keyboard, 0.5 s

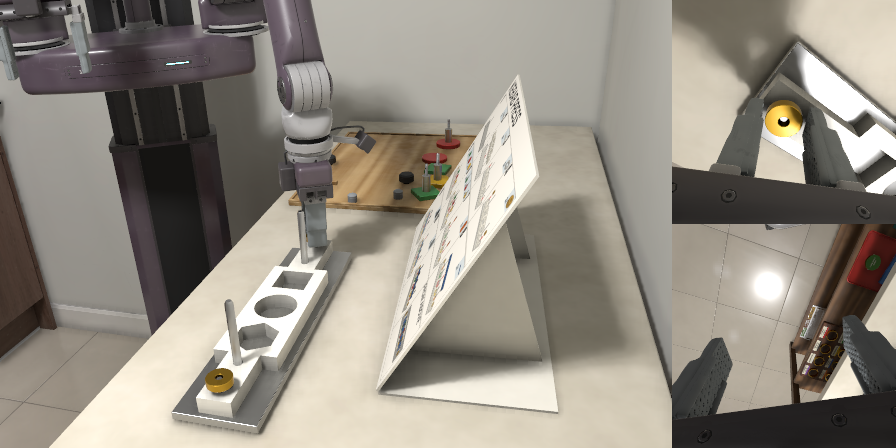R -440 154 935, 0 100 0, 98 0 22, 94. L -55 409 850, -1 100 1, 18 1 -98, 35. Base. Camera 465, -2 42 91, 100 6 0

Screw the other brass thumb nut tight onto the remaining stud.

L> q59
